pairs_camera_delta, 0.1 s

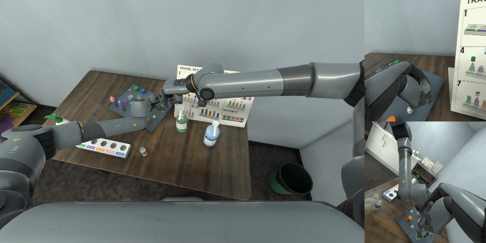R -63 -77 596, -31 46 83, -93 -33 -16, 0, tips 24 44 81, 23 47 124, 6 44 75, -13 40 67. L -119 -87 830, 46 32 83, 37 78 -51, 21, tips 16 -27 123, 25 -63 125, 6 -66 124, -13 -42 56. Base. Head 0 57. Camera 725, 0 -54 -84

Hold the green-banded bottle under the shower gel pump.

R: position x=+18 y=-11 z=+6 rotation rx=-0.3 ry=-2.0 rz=-3.9 thumb thumb_x=+0 thumb_y=+0 thumb_z=+0 index index_x=+0 index_y=+0 index_z=+0 middle middle_x=+0 middle_y=+0 middle_z=+0 ring ring_x=+0 ring_y=+0 ring_z=+0 | L: position x=+9 y=+16 z=-14 rotation rx=-0.3 ry=-1.1 rz=-1.8 grip=-15 thumb thumb_x=+2 thumb_y=-21 thumb_z=-6 index index_x=-1 index_y=+12 index_z=-4 middle middle_x=+0 middle_y=+9 middle_z=-3 ring ring_x=+0 ring_y=+0 ring_z=+0 | base forward=+0 left=+0 turn_left=+0.0
